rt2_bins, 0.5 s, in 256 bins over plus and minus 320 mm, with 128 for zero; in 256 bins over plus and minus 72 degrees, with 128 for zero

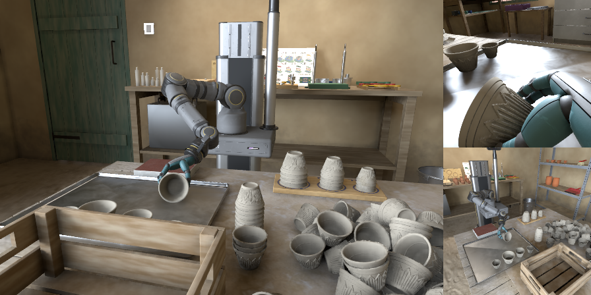R 571 -78 39, 74 19 -64, 25 -97 0, 63, tips 13 0 104, 18 78 105, 3 74 105. Base. Camera 1384 247 379, -95 -21 -25, -22 98 0

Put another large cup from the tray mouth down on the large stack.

0 123 134 136 126 135 134 111 128 133 128 128 125 128 128 127 128 128 128 128
